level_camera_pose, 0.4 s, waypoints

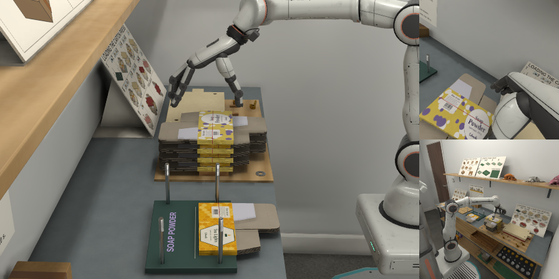R -3 593 1520, -1 99 -11, -100 -1 0, 136, tips 21 -24 170, 30 158 173, 5 157 173, -18 158 168, -40 155 140. Base. Camera 759, 0 42 91, 100 -1 0
R499648630499599489400499500136t500500500i500500500m500500500r500500500l500500500 B500500500

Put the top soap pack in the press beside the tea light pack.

R499660630499599489400499501136i500504498l499501501
